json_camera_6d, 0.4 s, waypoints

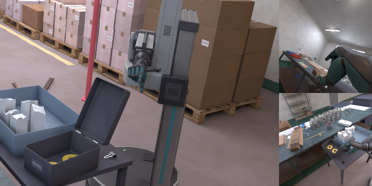R 5 -34 1780, -3 83 -55, -12 -55 -83, 34, tips 15 12 122, 15 84 123, 6 37 87, -8 31 78, -19 32 71. Camera 963, 14 -93 -35
{"arm": {"position": [0.005, -0.034, 1.780], "rotation": [0.993, -0.043, -0.113, -0.118, -0.552, -0.826], "gripper": 0.034, "thumb": [0.015, 0.012, 0.122], "index": [0.015, 0.084, 0.123], "middle": [0.006, 0.037, 0.087], "ring": [-0.008, 0.031, 0.078], "little": [-0.019, 0.032, 0.071]}}

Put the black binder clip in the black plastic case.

{"arm": {"position": [0.034, 0.011, 1.801], "rotation": [0.969, 0.020, 0.248, 0.236, -0.383, -0.893], "gripper": 0.034, "thumb": [0.015, 0.011, 0.122], "index": [0.015, 0.084, 0.123], "middle": [0.006, 0.037, 0.087], "ring": [-0.008, 0.031, 0.078], "little": [-0.018, 0.032, 0.071]}}
